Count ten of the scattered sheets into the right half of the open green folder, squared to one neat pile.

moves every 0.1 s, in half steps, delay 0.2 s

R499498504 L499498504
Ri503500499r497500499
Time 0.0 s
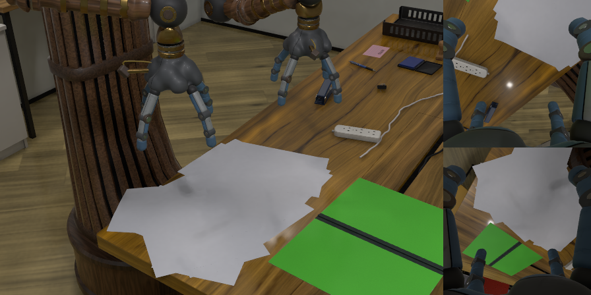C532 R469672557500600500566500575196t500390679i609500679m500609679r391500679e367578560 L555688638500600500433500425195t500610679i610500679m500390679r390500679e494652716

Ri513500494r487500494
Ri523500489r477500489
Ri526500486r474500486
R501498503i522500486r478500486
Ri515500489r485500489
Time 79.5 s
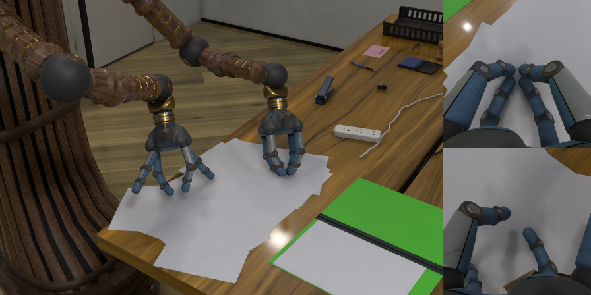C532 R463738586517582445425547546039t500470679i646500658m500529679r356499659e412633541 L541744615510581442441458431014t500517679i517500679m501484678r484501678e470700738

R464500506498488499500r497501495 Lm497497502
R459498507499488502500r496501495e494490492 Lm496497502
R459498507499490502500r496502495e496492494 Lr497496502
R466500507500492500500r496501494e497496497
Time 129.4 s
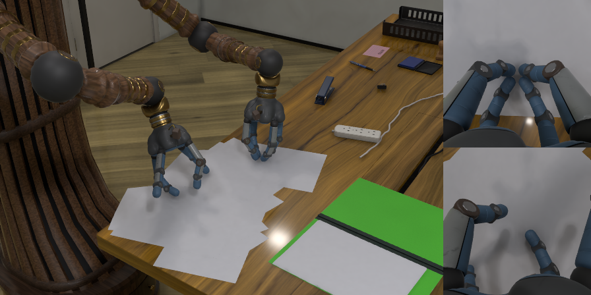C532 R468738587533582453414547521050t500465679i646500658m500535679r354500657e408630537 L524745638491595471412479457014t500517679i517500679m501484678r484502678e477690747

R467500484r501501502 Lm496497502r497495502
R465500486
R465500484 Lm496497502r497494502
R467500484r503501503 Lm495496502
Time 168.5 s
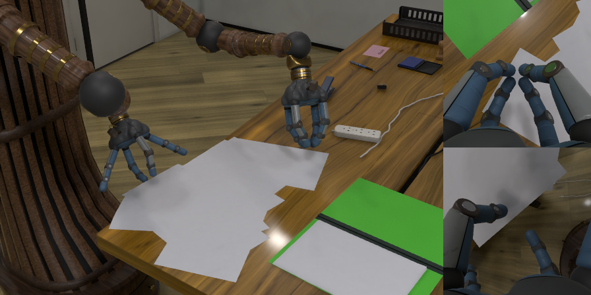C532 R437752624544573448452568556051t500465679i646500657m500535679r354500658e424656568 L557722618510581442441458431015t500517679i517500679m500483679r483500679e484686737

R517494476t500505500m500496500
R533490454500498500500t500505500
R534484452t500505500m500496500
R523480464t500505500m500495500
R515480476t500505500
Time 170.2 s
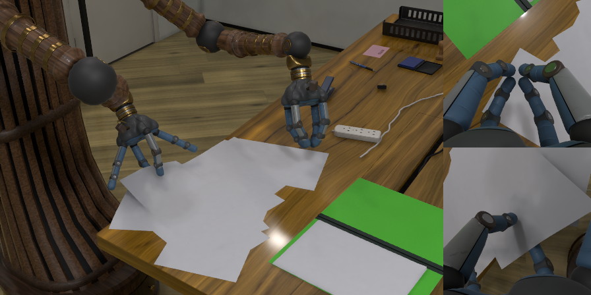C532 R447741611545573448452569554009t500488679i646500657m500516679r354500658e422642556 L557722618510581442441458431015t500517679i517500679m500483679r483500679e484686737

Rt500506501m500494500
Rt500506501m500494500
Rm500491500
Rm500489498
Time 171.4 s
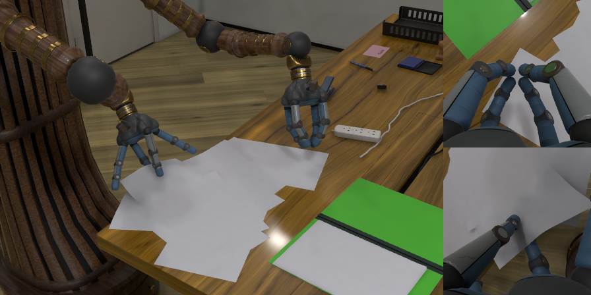C532 R447739611544574449451567556000t500494682i635500666m500512683r364500666e421639554 L558722618510581442441458431015t500517679i517500679m500483679r483500679e484686737

R509400486518500515500i496500502r501500500e465410437
R515396482518500515500i497500502e455406434
R522396474514500513500r498500498
R526400467511500510500
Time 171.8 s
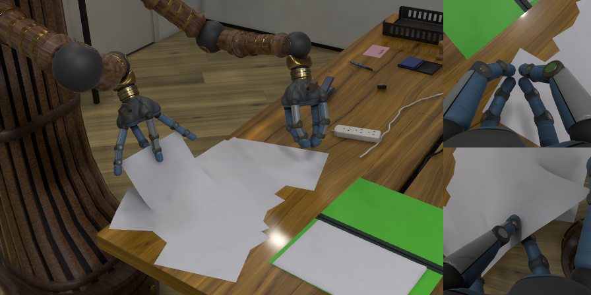C532 R448724609538582457446558561000t500494682i629500670m500511683r367500668e417626544 L558722618510581442441458431015t500517679i517500679m500483679r483500679e484686737

R532404463508500507500
R537408456
R542416451
R546424446497500497500
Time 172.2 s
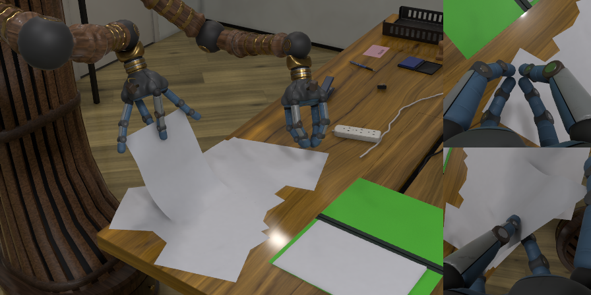C532 R454702603531588465442547566000t500495682i627500672m500512683r371500671e406608533 L557722618510581442441458431015t500517679i517500679m500483679r483500679e484686737

R552430442494498494500e465446484
R555438439491498490500e472450490
R561448434489496490500e477462494
R566456434488496487500e478474490
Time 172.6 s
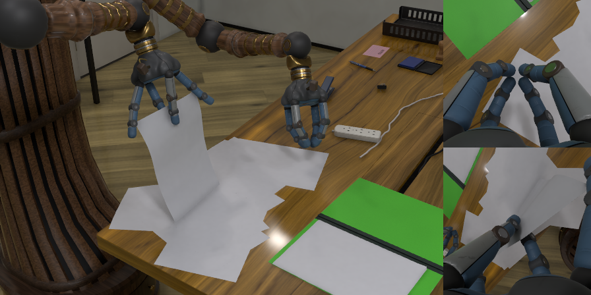C532 R465685591533587464442549565000t500495682i626500672m500512683r371500671e397594528 L557722618510581442441458431015t500517679i517500679m500483679r483500679e484686737

R568466433488496485500e485484495
R572478432486494485500
R577484432486494485500
R578490434488494485500
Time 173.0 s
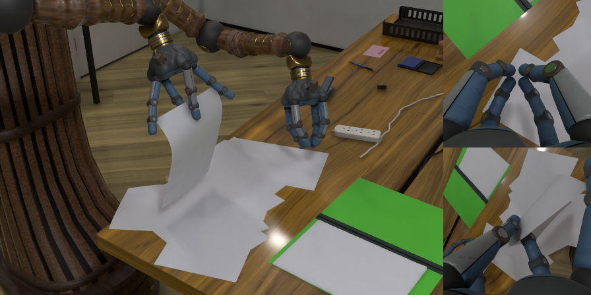C532 R482674575542580457445560558000t500495682i626500672m500512683r371500671e392587526 L557722618510581442441458431015t500517679i517500679m500483679r483500679e484686737

R579494439488494487500e509510503
R580496441488496485500e516512508
R583496444488496485500e520518509
R586496448488494485500e524524510
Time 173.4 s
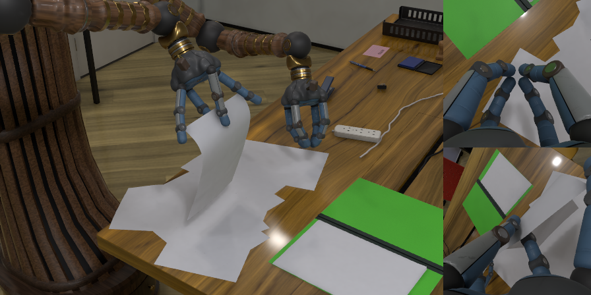C532 R498672562550572452448569550000t500495682i626500672m500512683r371500671e393587526 L557722618510581442441458431015t500517679i517500679m500483679r483500679e484686737

R588498448488494485500e526528511
R587500450489496488500e531532515
R587500452489496488500e534534518
R589500451490496486500e535534521
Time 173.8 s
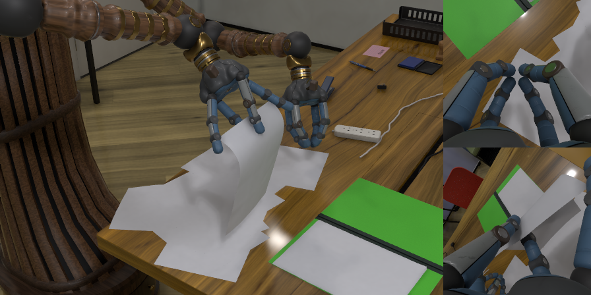C532 R521671548558562448454578542000t500495682i626500672m500512683r371500671e399592529 L558722618510581442441458431015t500517679i517500679m500483679r483500679e484686737

R589500451490496486500
R587502450489496488500
R586502448489496488500
R587504446492496487500e541546534
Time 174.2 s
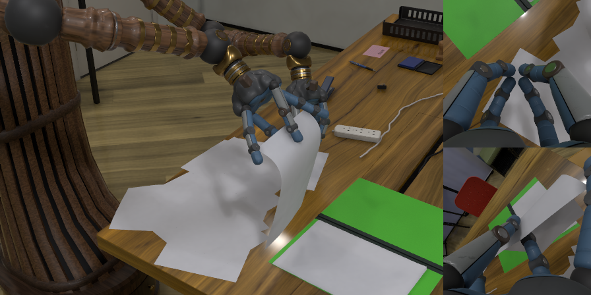C532 R539671538564554445459584536000t500495682i626500672m500512683r371500671e405597533 L558722618510581442441458431015t500517679i517500679m500483679r483500679e484686737

R585504445492496487500e549544542
R582504442491498488500
R577508444493500491500
R571512449493500491500
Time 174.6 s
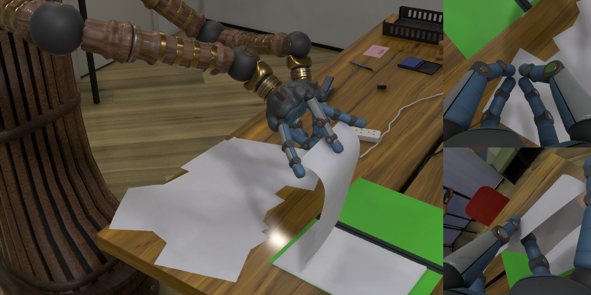C532 R559671525569546443465589529000t500495682i626500672m500512683r371500671e414605540 L558722618510581442441459431015t500517679i517500679m500483679r483500679e484686737

R563520454493498489500
R546534465494498492500
R532546475494500492500
R515554488
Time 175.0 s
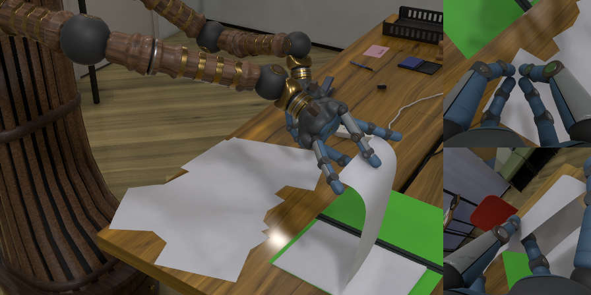C532 R577674511571538441471593524000t500495682i626500672m500512683r371500671e426619555 L558722618510581442441458431015t500517679i517500679m500483679r483500679e484687737

R482566515500500500500
R451572538503500503500e481520474
R432566550506500506500e471502456
R427560557509500512500
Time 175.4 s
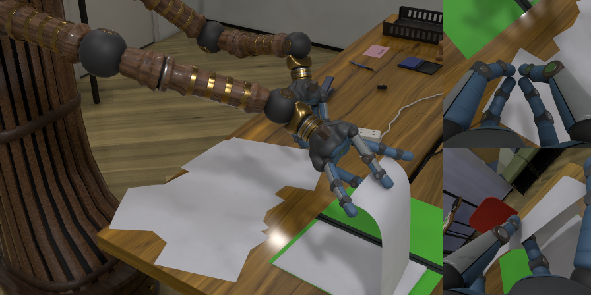C532 R580685510572536441472593523000t500495682i626500672m500512683r371500671e428627560 L558722618510581442441458431015t500517679i517500679m500483679r483500679e484687737

R428560560512500515500
R431564558512500515500
R435568553512500515500
R440576549514500515500e490516492
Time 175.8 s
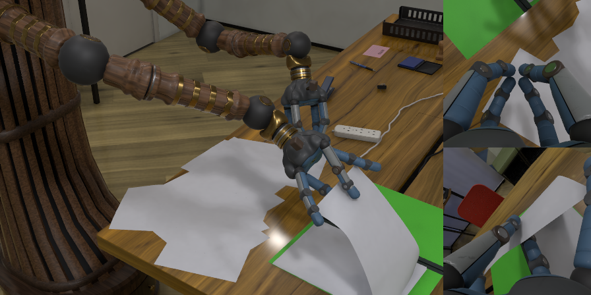C532 R563700523569546443465589529000t500494682i626500672m500512683r371500671e419626546 L557722618510581442441458431015t500517679i517500679m500483679r483500679e484686737

R452586540515500518500
R464592530515500518500
R479592518513500517500
R488584509512500515500
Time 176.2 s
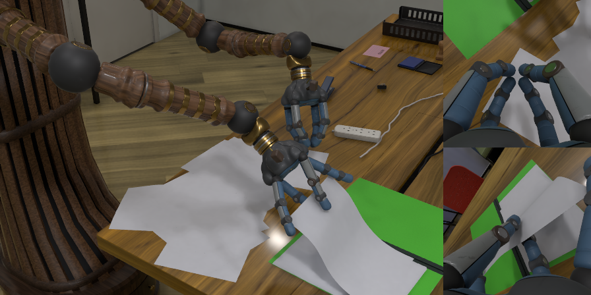C532 R552718533563559448455581537000t500494682i626500672m500512683r371500671e417631545 L557722618510581442441458431015t500517679i517500679m500483679r483500679e484686737

R492566504511500512500
R494548500507500509500
R496532501505500504500
R497518501503500503500
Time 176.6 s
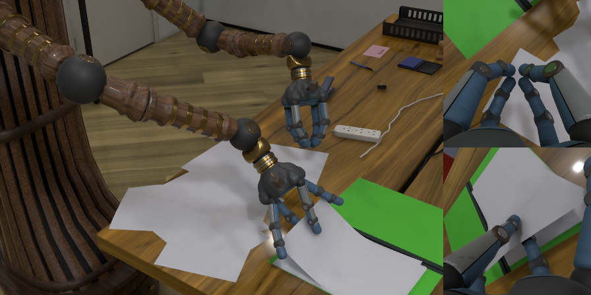C532 R550734534557568453448574543000t500494682i626500672m500512683r371500671e418637549 L558722618510581442441458431015t500517679i517500679m500483679r483500679e484686737

hold
R496500501
hold
hold
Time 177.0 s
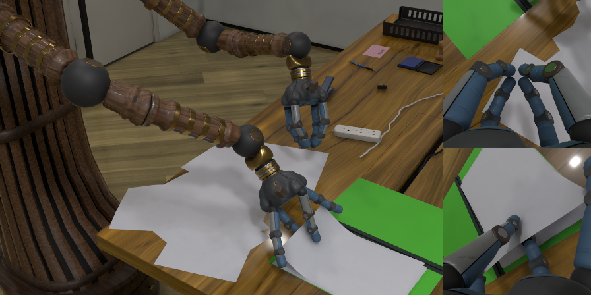C532 R550739534555571455446571545000t500494682i626500672m500512683r371500671e419640552 L557722618510581442441458431015t500517679i517500679m500483679r483500679e484686737

hold
hold
R496496499
Re506498508
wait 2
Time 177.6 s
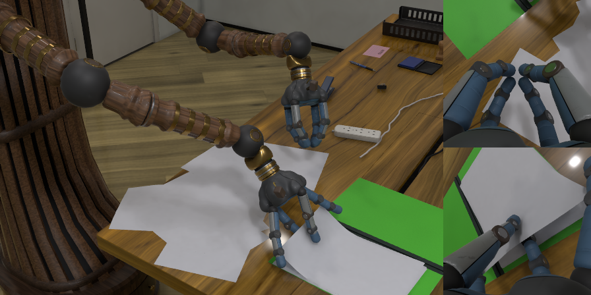C532 R550740534555571455446571545000t500494682i626500672m500512683r371500671e419640551 L558722618510581442441458431015t500517679i517500679m500483679r483500679e484686737

hold
R500496500500504500500
R502496501500510500500
R504496501500512500500
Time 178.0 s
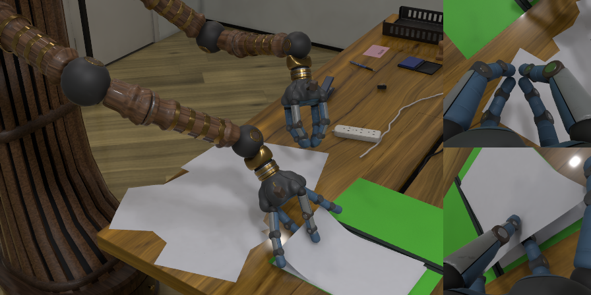C532 R549739534555571455446571545000t500494682i626500672m500512683r371500671e420639552 L558722618510581442441458431015t500517679i517500679m500483679r483500679e484686737

R504496501500512500500
hold
hold
R496498499
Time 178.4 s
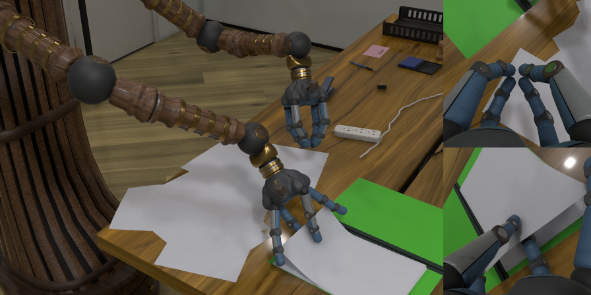C532 R551739534550571450450571550000t500494682i626500672m500512683r371500671e423641556 L558722618510581442441458431015t500517679i517500679m500483679r483500679e484686737

hold
hold
hold
Rm500487493r495500496
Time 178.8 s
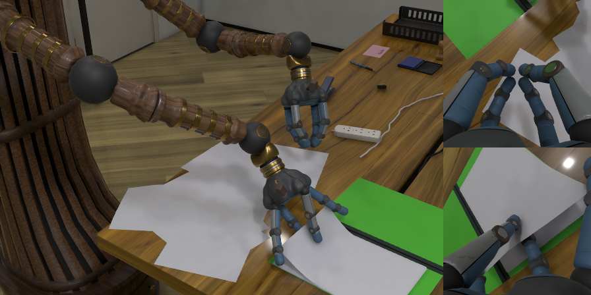C532 R551739534550571450450571550000t500494682i626500672m500512683r371500671e423641556 L557722618510581442441458431015t500517679i517500679m500483679r483500679e484686737

Rt500502499i505500497m500494495r491500493
Rt500489500i514500491m500506497r492500494
Rt500484496i516500489m500519499r484500487
Rt500478498i513500490m500517497r486500489
Rt500484498i507500494m500512499
Rt500492500i504500496
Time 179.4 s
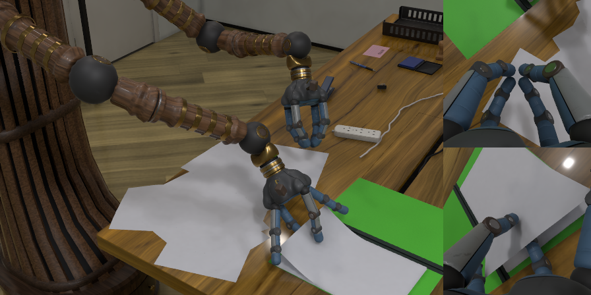C532 R551739534550571450450571550018t500484680i640500663m500521680r365500666e423641556 L558722618510581442441458431015t500517679i517500679m500483679r483500679e484686737

Rr495500496
Ri502500498
R496494501i505500496
R496492501
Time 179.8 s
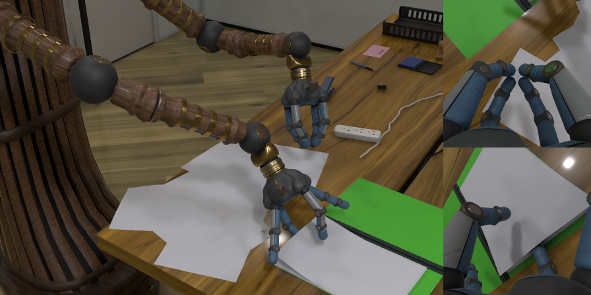C532 R551739534550571450450571550037t500472679i642500661m500528679r355500659e423641556 L558722618510581442441458431015t500517679i517500679m500483679r483500679e484686737

R489492507i503500497
R479492518 L497498497
R463484534499502502500 L489500488
R449476544500504506500 L481500474
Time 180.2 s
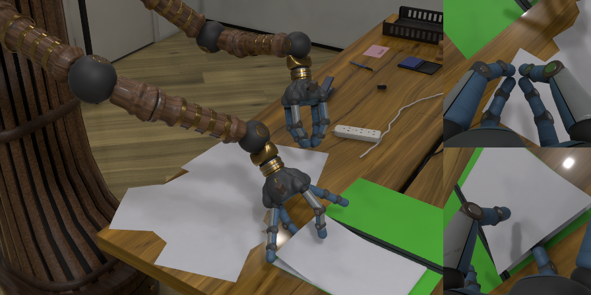C532 R549738535550571450450571550037t500472679i646500657m500528679r354500658e422639554 L558722618510581442441458431015t500517679i517500679m500483679r483500679e484686737

R434466545498508516500e495462483 L468502453
R419460537498510523500e501454485 L455506434
R409466525498510523500e491460478 L451508423
R399480516499508521500e479474469 L449506421
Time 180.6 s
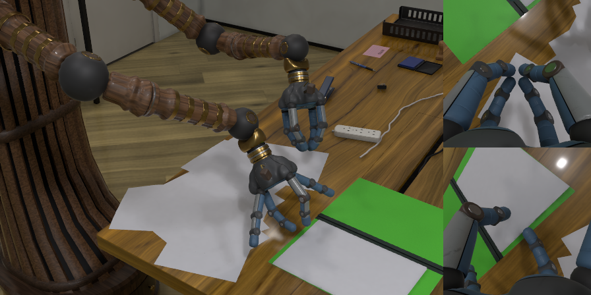C532 R537732544543574448447567551037t500472679i646500657m500528679r354500658e419631548 L553723610510581442441458431015t500517679i517500679m500483679r483500679e484688732

R394488512500508517500e472478465 L447506420
R395490510498508516500e475480470 L447508420
R393494509498506516500e476484472 L449508423
R394494507499506515500e472486471 L451508423
